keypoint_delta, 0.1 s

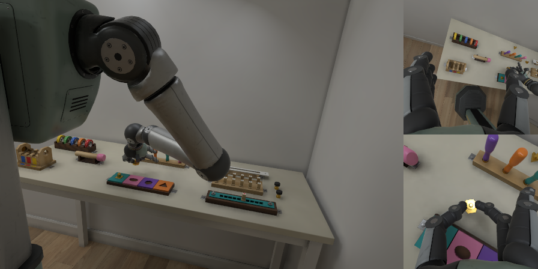R -259 453 960, -16 75 64, 92 -12 37, 12, tips 0 -15 145, 23 91 139, 0 14 146, -23 90 139. L -731 81 913, 24 77 60, 97 -25 -7, 126, tips 0 76 145, 23 -74 147, 0 -74 147, -23 -74 147. Base. Camera 520, 3 30 95, 100 -9 0

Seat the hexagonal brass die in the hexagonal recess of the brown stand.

R524494453519500508498502497t500504498i500503498m500491497r500497502 L501500499499499501499499501 B500500500
